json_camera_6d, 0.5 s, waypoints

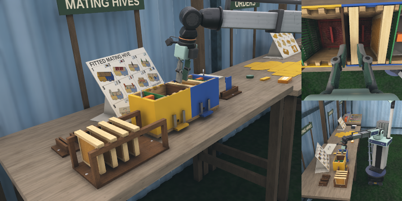R 124 -92 987, -7 88 47, 74 -27 61, 23. Camera 408, -10 -95 -31
{"arm": {"position": [0.124, -0.092, 0.987], "rotation": [-0.666, -0.392, 0.635, 0.743, -0.275, 0.610], "gripper": 0.023}}

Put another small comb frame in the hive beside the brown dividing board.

{"arm": {"position": [0.013, -0.030, 0.825], "rotation": [-0.627, -0.606, 0.490, 0.744, -0.277, 0.608], "gripper": 0.028}}
